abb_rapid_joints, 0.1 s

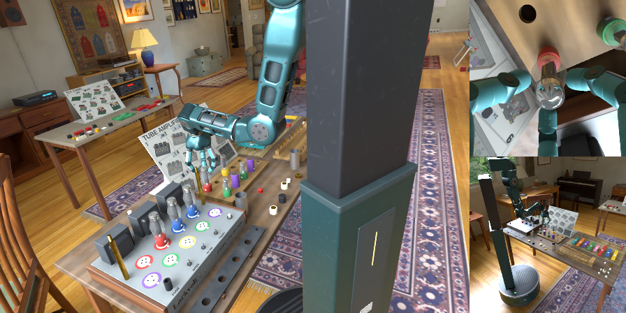R joints -31 8 92 -33 -78 -123, 441 147 122, 0 0 -100, -90 44 0, 37, tips 0 -26 152, 24 14 152, -23 13 152. Torso joints 798. Base. Camera -458 447 627, 80 -39 -45, -49 -86 -12
MoveAbsJ [-30.9,8.2,92.3,-33.4,-78.3,-122.9], vmax, fine, tool0;
g_MoveTo 37.3;
Set_thumb [0.0,-26.5,152.0];
Set_index [23.8,13.7,152.0];
Set_middle [-23.3,13.5,152.0];
Set_torso [798.2];
Set_base [0.0,0.0,0.0];

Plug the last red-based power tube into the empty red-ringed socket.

MoveAbsJ [-31.0,8.0,91.9,-33.8,-77.6,-122.2], vmax, fine, tool0;
g_MoveTo 30.6;
Set_thumb [0.0,-22.4,152.0];
Set_index [21.5,12.1,152.0];
Set_middle [-21.0,11.9,152.0];
